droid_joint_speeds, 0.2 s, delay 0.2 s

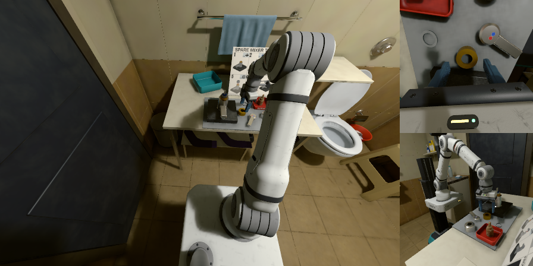R joints 8 33 94 1 53 -110, 626 -73 71, 1 1 -100, -98 -21 -1, 66. Torso joints 379. Base. Camera -3 155 622, 59 4 -80, 7 -100 0

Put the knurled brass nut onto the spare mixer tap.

[-0.01, 0.11, 0.07, 0.00, -0.19, 0.00, 0.40, 0.000, 0.000, 0.000, 0.00]
